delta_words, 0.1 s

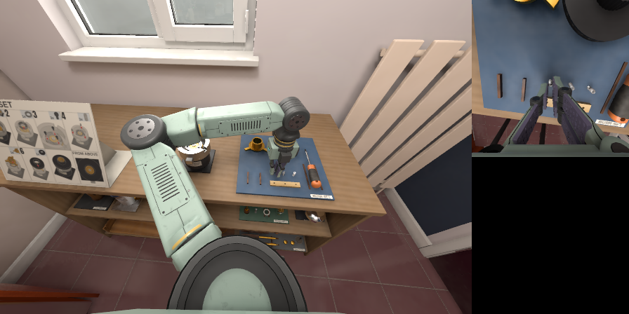R 147 477 361, 0 100 0, 100 0 9, 7. Base. Camera 520, 0 74 67, 100 0 0

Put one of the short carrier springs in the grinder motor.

R up 9 tipaway 0 close 7 B500500500
